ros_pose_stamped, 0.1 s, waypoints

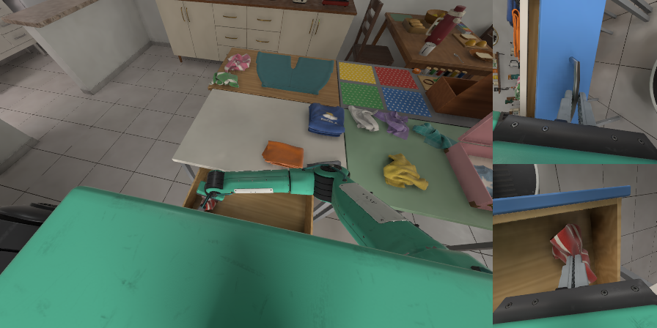R 347 245 774, 1 35 -94, 1 94 35, 2. L 199 64 719, 87 -15 -46, -46 5 -89, 12. Base. Head 12 58. Camera 121 16 1502, 52 11 -85, 21 -98 0
right_pose: {position: {x: 0.3472, y: 0.2454, z: 0.7743}, orientation: {x: 0.003, y: 0.984, z: 0.180, w: 0.002}}
right_gripper: {position: 0.0020}
left_pose: {position: {x: 0.1995, y: 0.0640, z: 0.7186}, orientation: {x: -0.561, y: 0.646, z: -0.400, w: 0.330}}
left_gripper: {position: 0.0115}
base: {forward: 0.0000, left: 0.0000, turn_left: 0.000}
head: {pan: 0.208, tilt: 1.013}

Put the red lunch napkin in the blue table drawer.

right_pose: {position: {x: 0.3474, y: 0.2308, z: 0.7641}, orientation: {x: 0.003, y: 0.977, z: 0.212, w: 0.003}}
right_gripper: {position: 0.0000}
left_pose: {position: {x: 0.1984, y: 0.0633, z: 0.7181}, orientation: {x: -0.555, y: 0.654, z: -0.398, w: 0.326}}
left_gripper: {position: 0.0000}
base: {forward: 0.0010, left: 0.0000, turn_left: 0.000}
head: {pan: 0.204, tilt: 1.013}
